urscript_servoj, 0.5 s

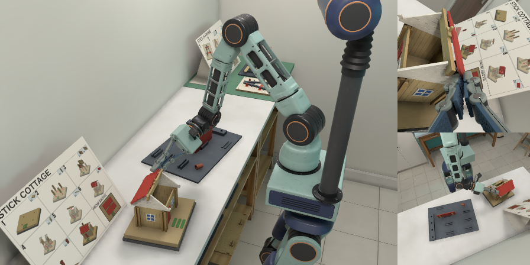R joints 14 39 2 130 97 62 -44, 486 157 164, 39 83 -41, 64 8 76, 3. Torso joints 429. Base. Camera -66 1172 1023, 31 -79 -53, -93 -36 0
servoj([0.2457, 0.6729, 0.0396, 2.2651, 1.6975, 1.0892, -0.7741])
rq_move(250)
set_torso([0.429])
set_base([0.000, 0.000, 0.0000])

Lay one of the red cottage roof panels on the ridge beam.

servoj([0.2475, 0.6892, 0.0406, 2.2617, 1.7044, 1.0927, -0.7901])
rq_move(222)
